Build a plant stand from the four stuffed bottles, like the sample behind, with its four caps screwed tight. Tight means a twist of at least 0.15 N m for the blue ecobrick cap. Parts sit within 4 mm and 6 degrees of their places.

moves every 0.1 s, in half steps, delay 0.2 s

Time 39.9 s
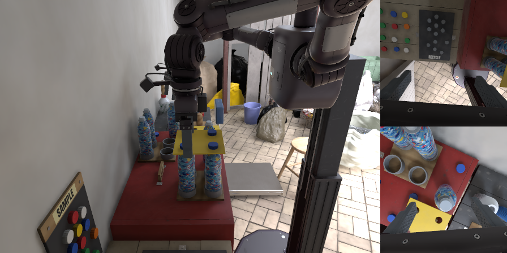C526 R468611581482598491453500588094e553528601 L497574383500600500503500600110e573490379

R503498500
hold
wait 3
R501496499
hold
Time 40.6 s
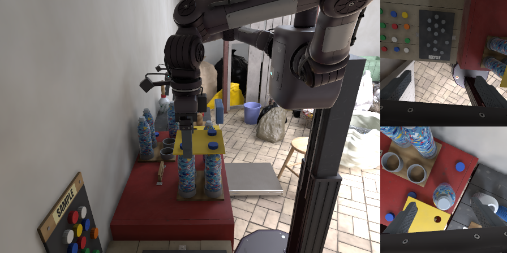C526 R468611581482598491453500588094e553528601 L497574383500600500503500600110e573490379

hold
hold
R504518501
R504542501e488508492
R504564501e484518491
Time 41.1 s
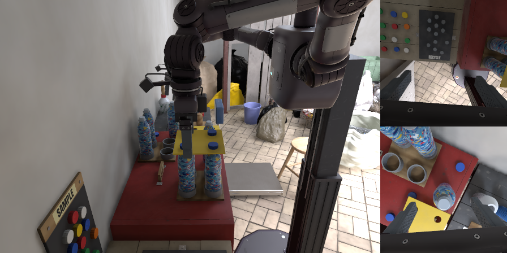C526 R468613581482598491453500588094e553528601 L497574383500600500503500600110e573490379

R503572500
R504572501
R503562500
R503544500
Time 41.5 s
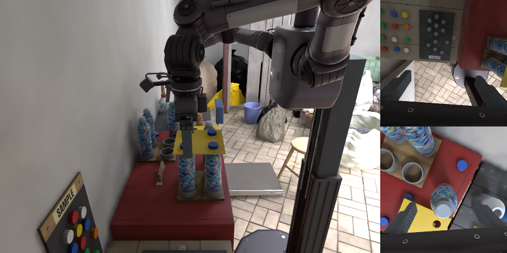C526 R469626581483598491453500588094e550534600 L497574383500600500503500600110e573490379

R504528498
R506516500
R504512501500500500500
hold
